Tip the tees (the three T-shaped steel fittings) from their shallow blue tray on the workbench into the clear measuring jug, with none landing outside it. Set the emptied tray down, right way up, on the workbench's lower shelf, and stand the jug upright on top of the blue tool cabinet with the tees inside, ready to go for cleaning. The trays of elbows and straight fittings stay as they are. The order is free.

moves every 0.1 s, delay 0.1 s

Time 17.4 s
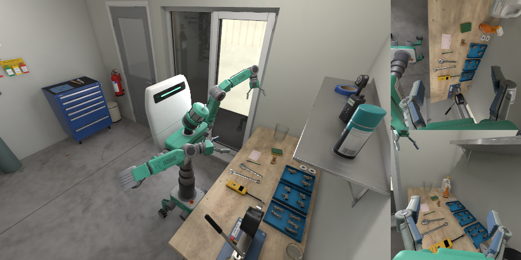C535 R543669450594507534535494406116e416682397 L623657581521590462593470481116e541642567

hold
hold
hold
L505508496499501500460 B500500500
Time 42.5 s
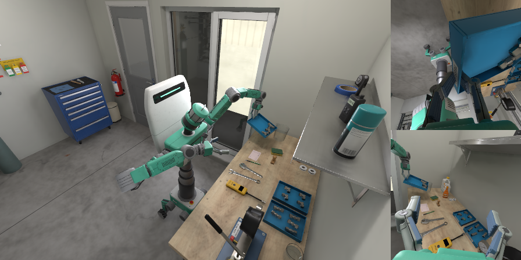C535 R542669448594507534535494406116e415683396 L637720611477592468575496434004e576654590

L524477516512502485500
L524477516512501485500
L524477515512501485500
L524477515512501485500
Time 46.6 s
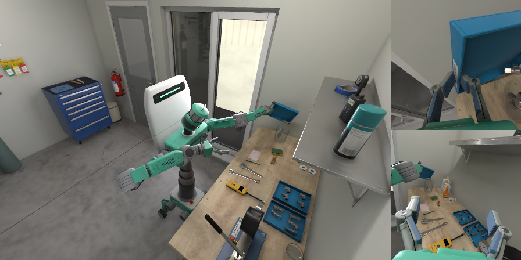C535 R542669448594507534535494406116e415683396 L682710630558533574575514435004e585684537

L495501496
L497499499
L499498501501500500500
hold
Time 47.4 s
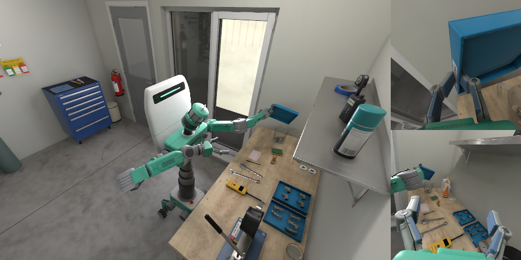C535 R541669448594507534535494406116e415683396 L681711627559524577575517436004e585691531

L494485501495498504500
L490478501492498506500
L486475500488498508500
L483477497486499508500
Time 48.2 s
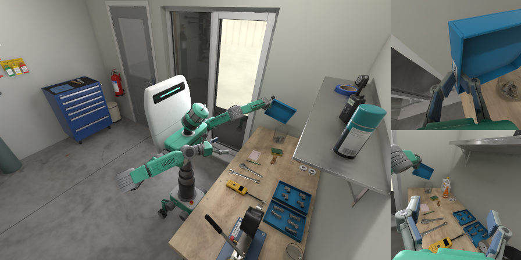C535 R541669448594507534535494406116e415683396 L671700624550556566573514434004e573667542

L474504483484506508500
L473507481485508509500
L473509480486509509500
L473510480487510509500
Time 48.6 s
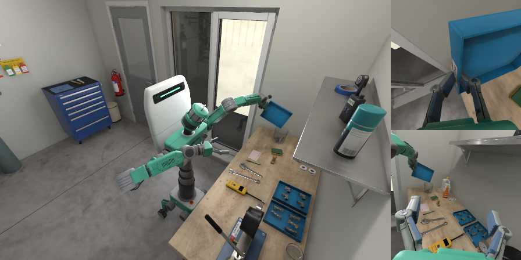C535 R541669448594507534535494406116e415683396 L662701618547573550567508426004e562655550

L474512480487511509500
L474513480488511509500
L474514481489511509500
L474515480489512510500
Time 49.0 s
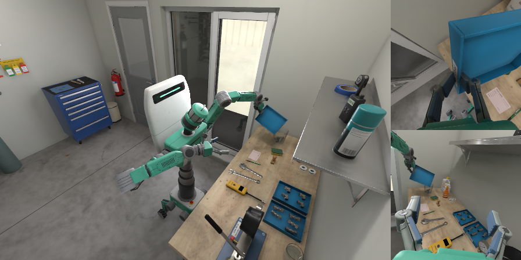C535 R541669448594507534535494406116e415683396 L649707607541588525552501414004e551647558

L474516480490513510500
L475516481491513510500e494495512
L475516481492513511500e501500502
L476517481492513512500e505503495
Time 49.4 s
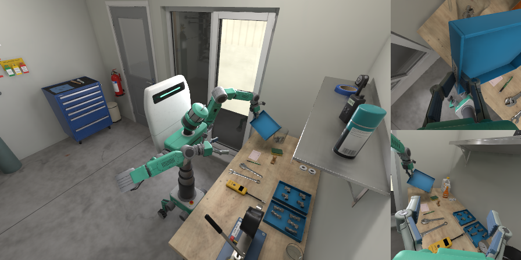C535 R541669448594507534535494406116e415683396 L638714598530595506535495406004e545643565

L476518482492512512500e506503495
L476518483493512511500e508504494
L476518484494513512500e509504496
L477519484495513512500
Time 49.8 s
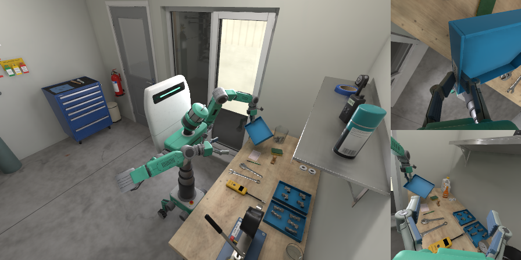C535 R541669448594507534535494406116e415683396 L628722590512599491518489402004e547644563

L478519485495513512500
L477520487495513513500
L478520488496512513500
L480521489497512514500
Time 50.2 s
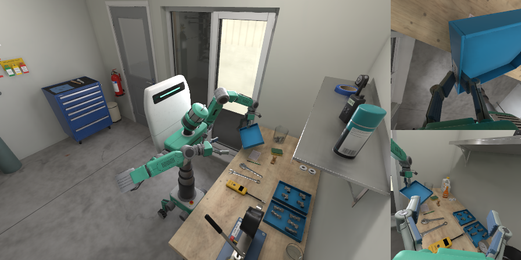C535 R541669448594507534535494406116e415683396 L618731583491598484500484401004e550645564

L480522489498512514500
L481523492498511514500
L482523494498511515500
L483524496499510515500e529515495
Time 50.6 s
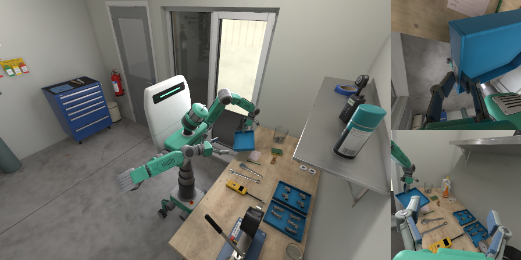C535 R541669448594507534535494406116e415683396 L610742578468594485486480403004e557647565

L485525498500509515500
L487522500500508514500
L490519501500507512500
L493512502500504508500
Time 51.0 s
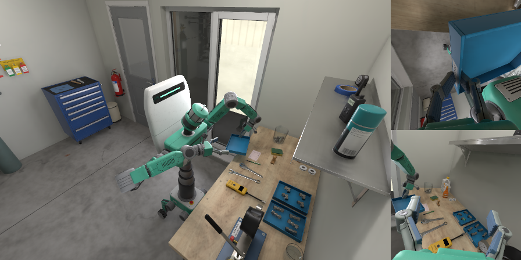C535 R541669448594507534535494406116e415683396 L603752577446584491478476406004e569653563

hold
L498499501
hold
hold
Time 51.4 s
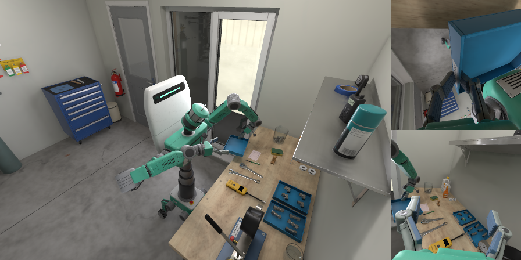C535 R541669448594507534535494406116e415683396 L602756577440580494476474406004e573656563

L500499500
hold
L500499499
L499499499499500501500
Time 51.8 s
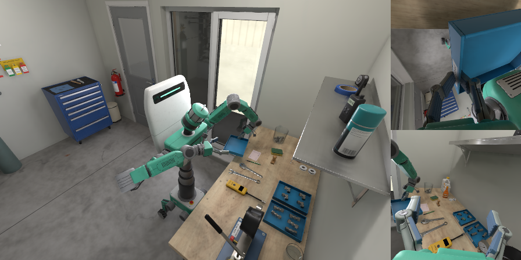C535 R541669448594507534535494406116e415683396 L602756577440580494476474406004e573656563

L499498500
hold
hold
hold
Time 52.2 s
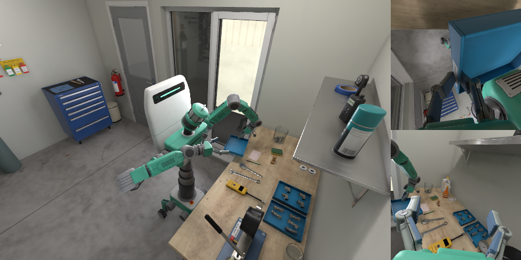C535 R541669448594507534535494406116e415683396 L602756576440579493476474406004e574656563

B496506500
B489515500
B481526500
L501501508 B475535501
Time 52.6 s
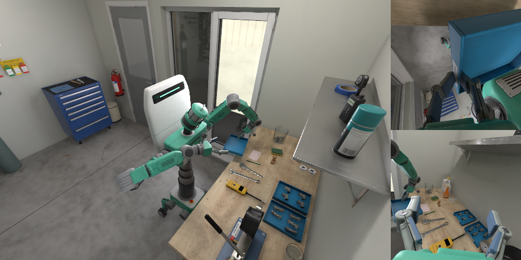C535 R540670450594507535535495406116e415683399 L601755580440580494476475406004e573656566

B469543501
B465548501
B462551501
B463550500
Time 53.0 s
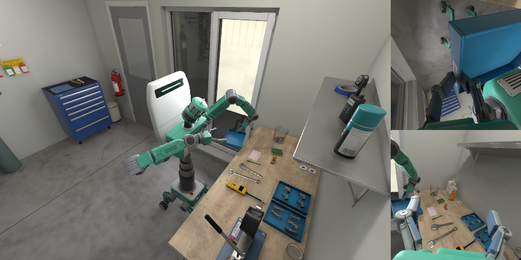C535 R542669477593507535535494407116e416681422 L602756606439579493477474406004e575657589

B464548500
B467544501
B472537501
B478529501
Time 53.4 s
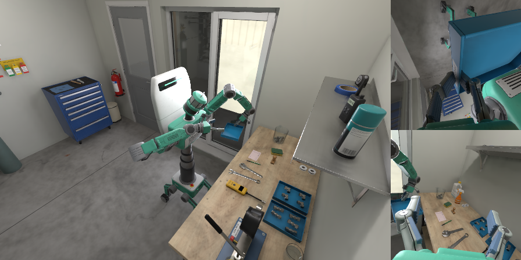C535 R542669503593507535535494407116e415683447 L601756632440579493477474406004e573656615

B485520501
B493510500
hold
hold
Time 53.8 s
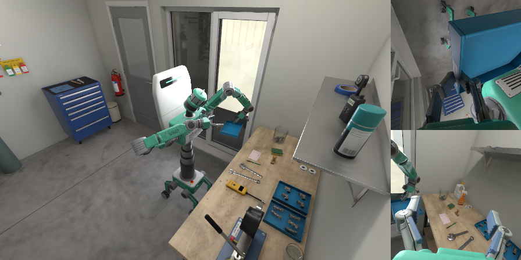C535 R542669513593507535535493407116e414684458 L601757641440579492477473406004e572656626

hold
hold
hold
hold
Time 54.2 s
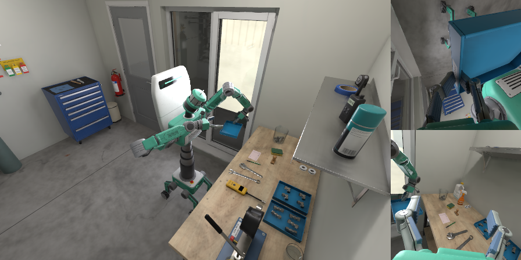C535 R541669510593507535535494407116e414683458 L600756639440580493477474406004e572656626

hold
hold
hold
hold
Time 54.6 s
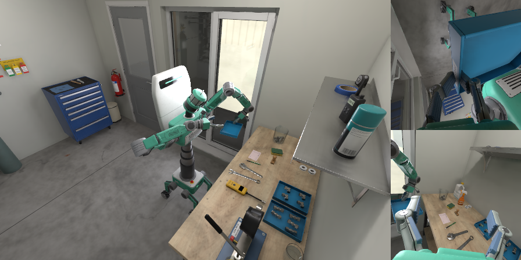C535 R541669511593507535535494407116e415683459 L601756640440579493477474406004e573656626

R499501501 L499500501
R499505501e502506500 L499505501e501508500
R499510501e502513500 L499511500e501514499
R499516501e502518499 L499515500e501519499
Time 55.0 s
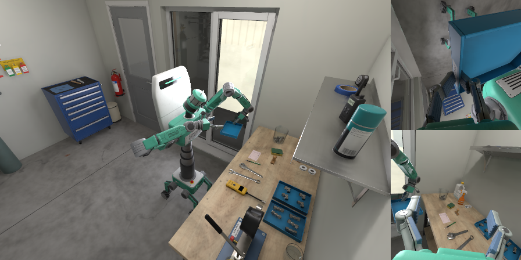C535 R541671511593507535535494407116e415684458 L601758640440579493477474406004e573658626

R499520501e501520499 L500519501e502521500
R499524501e500521500 L499524501e504524501
R499524501e500521500 L499525501e504524501
R499522501e501521500 L499522500e502523500
